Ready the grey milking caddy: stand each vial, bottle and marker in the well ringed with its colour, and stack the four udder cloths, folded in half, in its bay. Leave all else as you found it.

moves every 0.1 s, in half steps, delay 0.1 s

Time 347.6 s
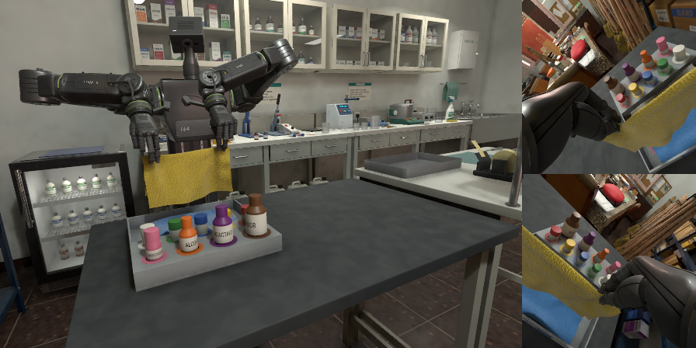C513 R430532433500600499547499412000t512535605i521541605m505544606r492536547l482535543e343483466 L470529453500600499453501588000t513468605i521461605m506460606r491464547l482465543e518462519

hold
hold
hold
hold
hold
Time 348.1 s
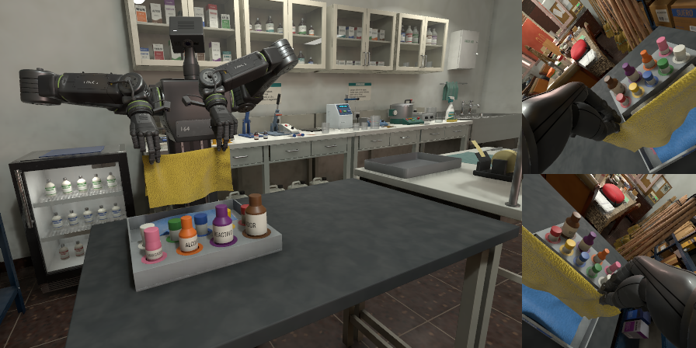C513 R430532433500600499547499412000t512535605i521541605m505544606r492536547l482535543e343483466 L471529453500600499453501588000t513468605i521461605m506460606r491464547l482465543e518462519

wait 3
R498500504 L498500504
R495504507 L496504505e490492498
R491506509 L492506508e484486497
R487510510 L488510508e479484497
R484512512 L485512509e481492494
R481516513 L483516510
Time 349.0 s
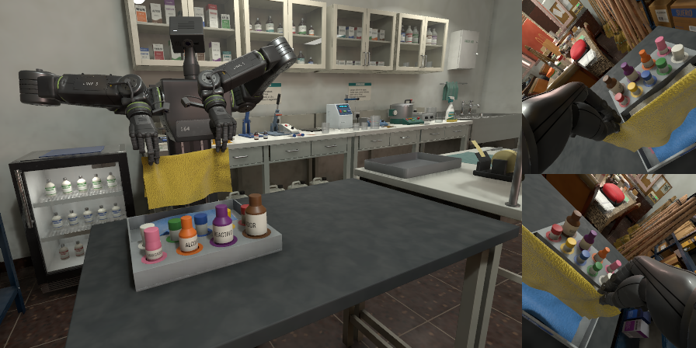C513 R429533434500600499547499412000t512535605i521541605m505544606r492536547l482535543e342484467 L470530454500600499453501588000t513468605i521461605m506460606r491464547l482465543e516460518

R477520516 L482520512
R476524520 L479524513
R477528518 L479528513
R479530517 L483530510
R486532511 L488534508
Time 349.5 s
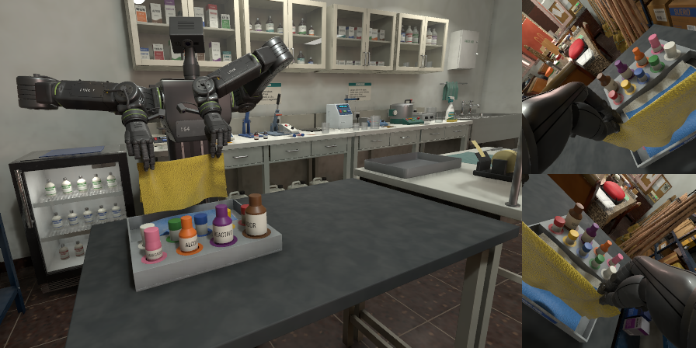C513 R424537437500600499547499412000t512535605i521541605m505544606r492536547l482535543e338487470 L465534456501600499453501588000t513468605i521461605m506460606r491464547l482465543e513461516

R494534508 L493536506
R499536502 L499536502
R503536497 L503536497
R506534492 L509534491
R508530486 L511530485
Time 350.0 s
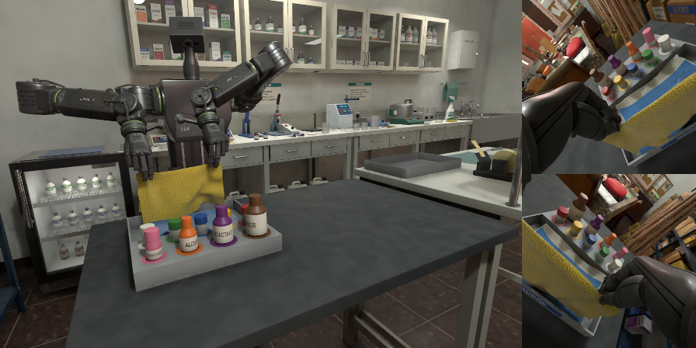C513 R422545438500600499547499412000t512535605i521541605m505544606r492536547l482535543e336490470 L464542456500600499453501588000t513468605i521461605m506460606r491464547l482465543e511465513

R513526481 L513528481
R514524478 L513526480
R514524478 L514526478
R512522477 L514524478
R512522479 L512524477
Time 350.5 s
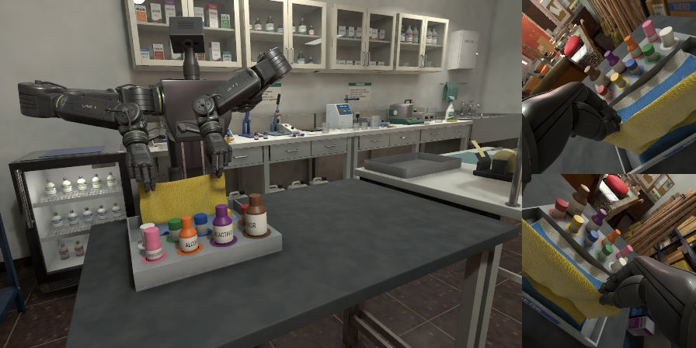C513 R425551434500600499547499412000t512535605i521541605m505544606r492536547l482535543e340491468 L466548452500600500453500588000t513468605i521461605m506460606r491464547l482465543e511470511

R512522479500502500500e524502485 L514524478
R513522480e523500484 L514524478498502499500
R512522477e527500483 L514524478
R513522480 L514524478e506538492
R512524479 L512526479e507538494
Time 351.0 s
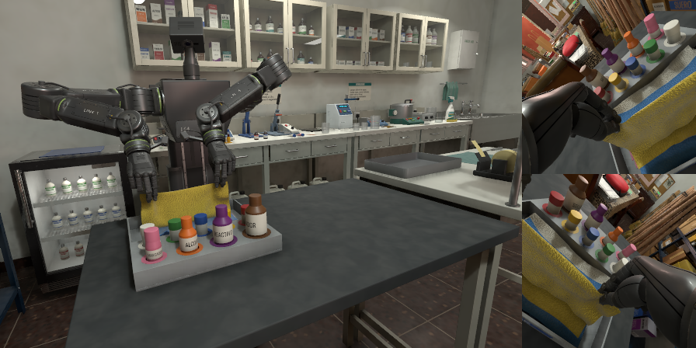C513 R427556428500600500547500412000t512535605i521541605m505544606r492536547l482535543e344492465 L469554446501600499453501588000t513468605i521461605m506460606r491464547l482465543e511475510

R512522479 L513526480e505538493
R512524479 L513528480e504538495
R513522481 L513528480499502502500e505548493
R513524481498502499500 L513528480e506544496
R513524481 L513528480e502536496
